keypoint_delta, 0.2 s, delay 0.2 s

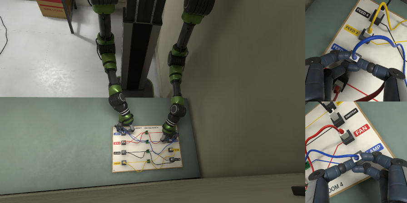R 22 1129 295, -4 83 -55, -93 18 33, 0, tips 0 -8 129, 12 16 132, -12 -2 127. L 317 1128 256, 25 86 -45, -87 -1 -50, 0, tips 0 8 126, 12 -17 131, -12 2 126. Base. Camera 1162, 16 89 42, 98 -18 0

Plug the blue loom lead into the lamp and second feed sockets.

R499500500t500511495i500476481m500496496 L500507501500502503500502503t500487491i500518491m500504497 B500500500
